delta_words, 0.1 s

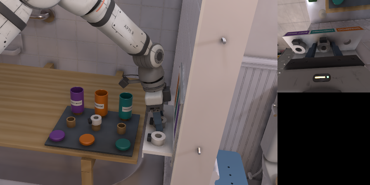R 103 541 760, 24 97 -3, 11 0 99, 54. Base. Camera 735, 4 50 86, 100 -7 0

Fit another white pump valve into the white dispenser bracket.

R left 6 up 2 away 1 tipaway 0 open 1 B500500500
